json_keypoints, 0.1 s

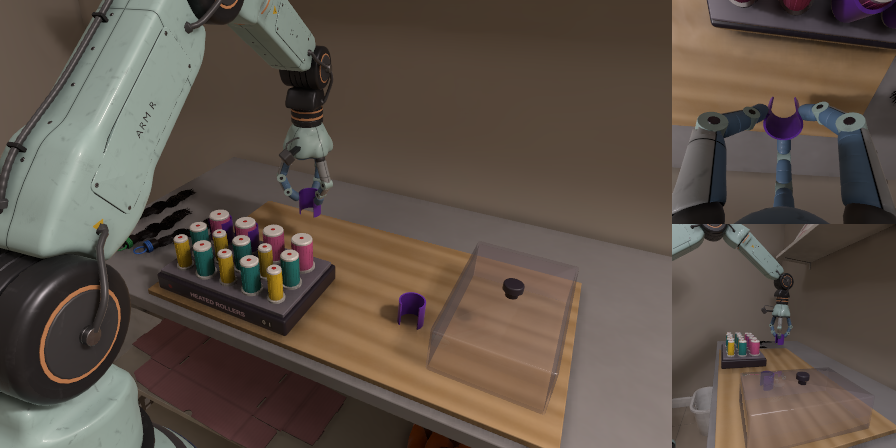R 571 -15 132, 1 0 -100, 54 84 0, 38, tips 0 -28 146, 23 13 145, -23 13 146. Base. Camera -234 -344 578, 81 27 -51, 32 -95 0
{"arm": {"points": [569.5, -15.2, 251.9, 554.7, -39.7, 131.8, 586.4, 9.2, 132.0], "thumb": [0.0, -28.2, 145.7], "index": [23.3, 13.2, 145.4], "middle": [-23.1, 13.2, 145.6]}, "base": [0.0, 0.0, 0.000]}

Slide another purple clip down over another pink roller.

{"arm": {"points": [520.1, -8.0, 277.1, 507.5, -25.3, 157.1, 532.4, 10.4, 157.2], "thumb": [0.0, -17.4, 142.0], "index": [8.6, 5.4, 139.3], "middle": [-9.2, 5.2, 140.1]}}
